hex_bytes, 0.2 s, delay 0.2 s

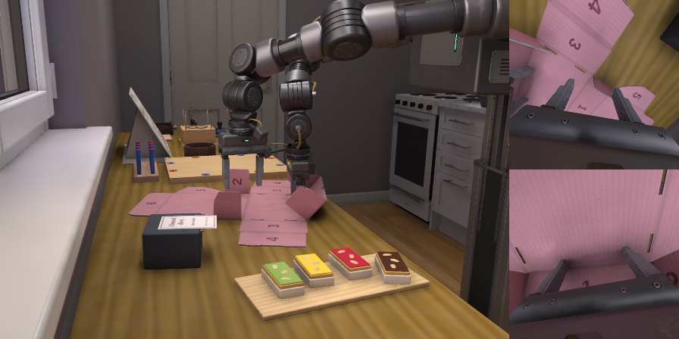R 118 391 1256, 0 100 0, -6 0 100, 100. L -28 301 1123, 0 100 0, -95 0 -31, 70. Camera 1206, 0 23 97, 100 0 0

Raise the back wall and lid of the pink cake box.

75E7F97F28038077761677FF8058018008008005C1
